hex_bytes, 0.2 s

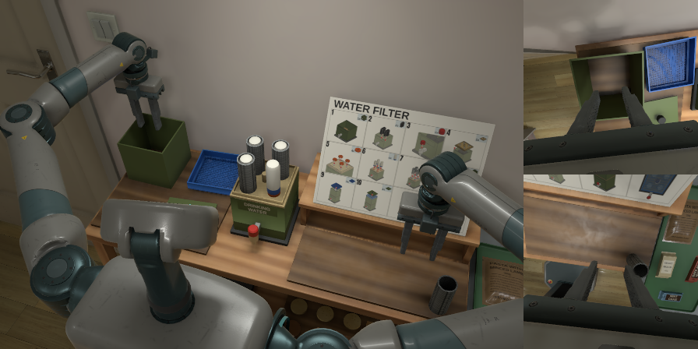R 322 984 684, 0 100 0, 95 0 -31, 55. L -377 977 1160, 0 100 0, 96 0 -29, 46. Base. Camera 1175, -3 72 69, 100 4 0

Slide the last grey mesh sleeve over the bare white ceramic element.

78F9E79018008008009237FF8057FE800800800A46800800800
